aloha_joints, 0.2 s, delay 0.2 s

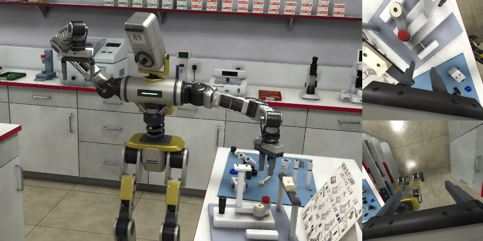R joints -5 132 43 104 -39 105 -140, 302 -269 483, 0 0 -100, 0 -100 0, 110. L joints 69 71 -58 68 -99 100 -52, 435 542 199, -2 -3 -100, -72 -70 4, 39. Torso joints 421. Base. Camera 2054 442 846, -95 -14 -28, -16 99 4
[1.211, 1.246, -1.010, 1.187, -1.730, 1.753, -0.902, 0.36, -0.092, 2.296, 0.749, 1.820, -0.681, 1.838, -2.440, 1.00, 0.421, 0.000, 0.000, 0.000]

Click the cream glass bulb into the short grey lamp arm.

[1.212, 1.241, -1.011, 1.179, -1.732, 1.753, -0.905, 0.36, -0.096, 2.299, 0.749, 1.816, -0.682, 1.835, -2.442, 1.00, 0.421, -0.106, 0.001, -0.009]
